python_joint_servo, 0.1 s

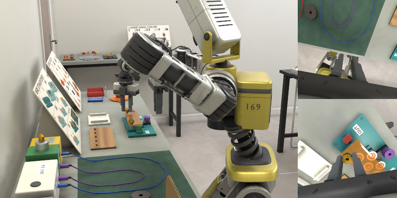R joints 95 61 -98 95 -88 87 -46, 461 -333 887, 0 0 -100, -98 18 0, 25. L joints 132 37 -96 134 -52 82 -67, 243 98 1031, 0 0 -100, 35 -94 0, 21. Torso joints 348. Base. Camera 51 1285 1413, 18 -94 -28, -98 -18 -1
right.servo_j([1.655, 1.072, -1.703, 1.657, -1.536, 1.510, -0.809])
right.gripper.move(0.025)
left.servo_j([2.304, 0.649, -1.681, 2.333, -0.913, 1.430, -1.176])
left.gripper.move(0.021)
torso.move(0.348)
base.move(0.000, 0.000, 0.000)

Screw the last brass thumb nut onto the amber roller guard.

right.servo_j([1.657, 1.074, -1.709, 1.661, -1.535, 1.505, -0.318])
right.gripper.move(0.000)
left.servo_j([2.304, 0.648, -1.682, 2.334, -0.914, 1.429, -1.176])
